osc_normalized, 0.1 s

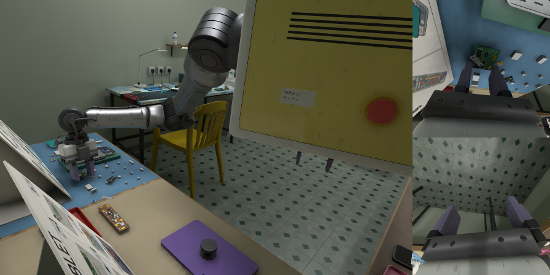R 447 -35 908, 0 0 -100, 0 -100 0, 94. L 3 629 879, -7 -21 -98, 95 -33 0, 35. Base. Camera -499 28 1310, 87 34 -37, 40 -91 9

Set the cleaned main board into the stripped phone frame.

[0.000, 0.000, 0.000, 0.000, 0.000, 0.000, -1.00, 0.052, -0.037, 0.025, -0.037, 0.012, -0.089, 0.30, 0.000, 0.000, 0.000]
